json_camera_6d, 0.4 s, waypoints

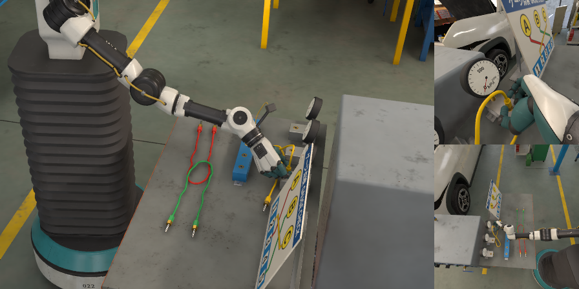R 223 84 1831, 70 54 47, 7 60 -80, 10, tips 19 30 106, 18 64 107, 6 44 66, -10 42 57, -22 41 52. Base. Camera 1214, 3 -80 -60
{"arm": {"position": [0.223, 0.084, 1.831], "rotation": [0.710, -0.593, -0.379, 0.074, 0.598, -0.798], "gripper": 0.010, "thumb": [0.019, 0.030, 0.106], "index": [0.018, 0.064, 0.107], "middle": [0.006, 0.044, 0.066], "ring": [-0.010, 0.042, 0.057], "little": [-0.022, 0.041, 0.052]}, "base": [0.000, 0.000, 0.000]}

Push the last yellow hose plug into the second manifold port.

{"arm": {"position": [0.203, 0.071, 1.818], "rotation": [0.777, -0.528, -0.342, 0.107, 0.646, -0.756], "gripper": 0.016, "thumb": [0.018, 0.025, 0.107], "index": [0.017, 0.068, 0.108], "middle": [0.006, 0.043, 0.074], "ring": [-0.010, 0.041, 0.064], "little": [-0.021, 0.039, 0.059]}, "base": [0.000, 0.000, 0.000]}
